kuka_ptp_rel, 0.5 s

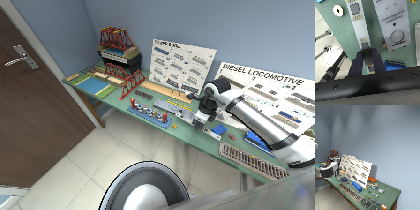R joints 115 97 -79 128 -77 94 -24, 476 -281 63, 0 1 -100, 62 -78 -1, 23. Torso joints 523. Base. Camera 247 -19 514, 66 -16 -73, -23 -97 0

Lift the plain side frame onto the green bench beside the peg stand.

PTP_REL {A1 0.06, A2 -2.71, A3 -6.05, A4 1.17, A5 -5.91, A6 -3.07, A7 0.31}
GRIP(0.0)
